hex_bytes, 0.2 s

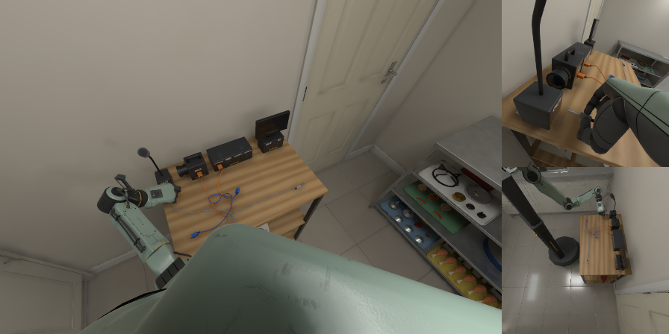R -367 787 428, -11 95 29, 93 0 38, 0, tips 23 44 128, 24 70 131, 8 54 76, -14 51 68. Base. Head -71 53. Camera 1694, 0 80 60, 100 0 0

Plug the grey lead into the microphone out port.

8217EB84A800800800FFF800800800800800800800800800800800800800800800800800
